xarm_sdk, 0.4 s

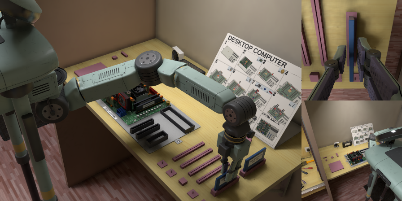R 572 -518 923, 0 -1 -100, -1 -100 1, 18. Base. Camera -71 -976 1761, 48 65 -60, 80 -59 0
arm.set_servo_cartesian([571.9, -518.1, 923.0, 179.6, -0.1, -0.3])
arm.set_gripper_position(125)
base.move(0.0, 0.0, 0.0)

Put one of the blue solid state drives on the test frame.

arm.set_servo_cartesian([571.6, -518.6, 920.6, 179.7, -0.1, -0.4])
arm.set_gripper_position(2)
base.move(0.1, 0.1, 0.0)
